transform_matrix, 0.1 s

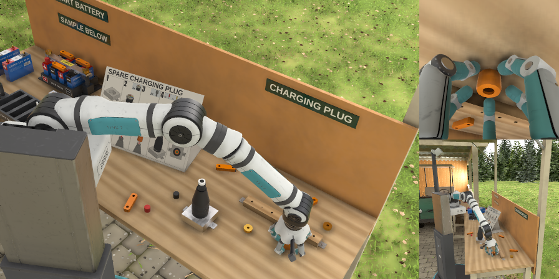R 86 -695 22, 25 -6 -97, 79 58 17, 50, tips 0 -33 147, 31 -10 146, 20 26 146, -19 27 146, -32 -10 146. Base. Camera -841 -476 1207, 76 5 -65, 11 -99 5
matrix: -0.554 0.794 0.252 0.086 0.810 0.583 -0.057 -0.695 -0.192 0.172 -0.966 0.022; gripper: 0.050; thumb: 0.000 -0.033 0.147; index: 0.031 -0.010 0.146; middle: 0.020 0.026 0.146; ring: -0.019 0.027 0.146; little: -0.032 -0.010 0.146
base: 0.000 0.000 0.000

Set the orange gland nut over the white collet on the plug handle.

matrix: -0.553 0.794 0.252 0.086 0.810 0.583 -0.058 -0.695 -0.193 0.172 -0.966 0.022; gripper: 0.046; thumb: 0.000 -0.029 0.147; index: 0.028 -0.009 0.146; middle: 0.018 0.024 0.146; ring: -0.018 0.025 0.146; little: -0.029 -0.010 0.146
